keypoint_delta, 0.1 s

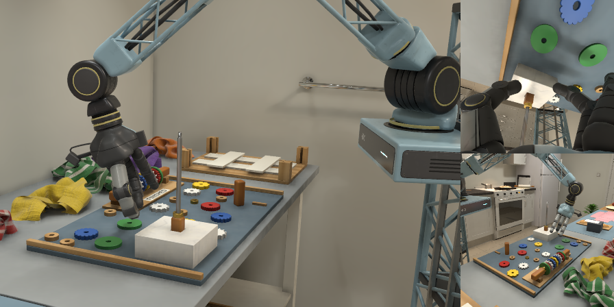R -183 363 1081, 32 95 -3, -4 4 100, 59, tips 0 -42 166, 30 124 157, 0 40 168, -30 124 158. Camera 1243, 1 22 98, 100 -4 0

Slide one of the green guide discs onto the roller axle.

R493505500485507502464507509t500499502i500499500m500502502r500500501
